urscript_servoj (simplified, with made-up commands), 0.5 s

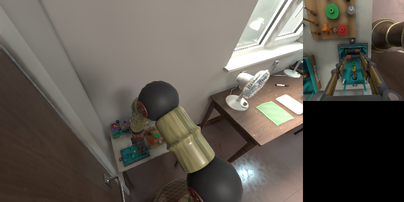R joints -25 17 41 102 -1 19 -78, 446 191 56, 0 -1 -100, -97 -22 1, 48. Torso joints 265. Camera 55 181 976, 66 -12 -74, -17 -99 0
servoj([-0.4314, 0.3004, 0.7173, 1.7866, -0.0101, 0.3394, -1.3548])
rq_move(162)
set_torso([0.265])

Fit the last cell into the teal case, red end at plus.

servoj([-0.4311, 0.3173, 0.7232, 1.7761, -0.0120, 0.3294, -1.3446])
rq_move(142)
